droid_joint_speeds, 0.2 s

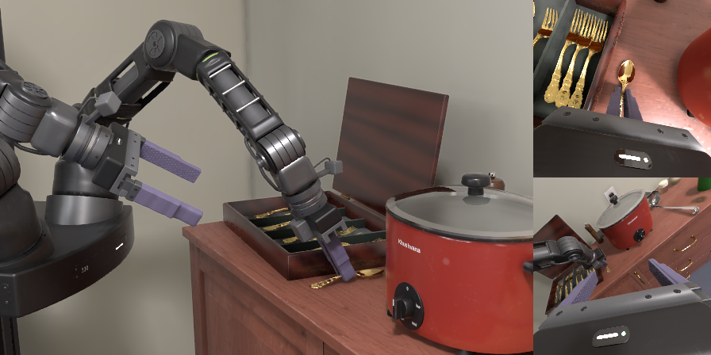R joints 9 -21 -18 138 52 35 96, 461 -254 226, 73 45 -52, 34 -89 -30, 110. L joints -32 56 -9 79 134 -52 95, 636 25 21, 35 29 -89, 63 -77 0, 9. Torso joints 539. Camera 877 -1301 498, -27 94 -22, 96 27 -3

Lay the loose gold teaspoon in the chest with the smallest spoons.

[0.00, 0.00, 0.00, 0.00, 0.00, 0.00, 0.00, 0.00, 0.00, 0.00, 0.00, 0.00, 0.00, 0.00, 0.00, 1.00, 0.000]
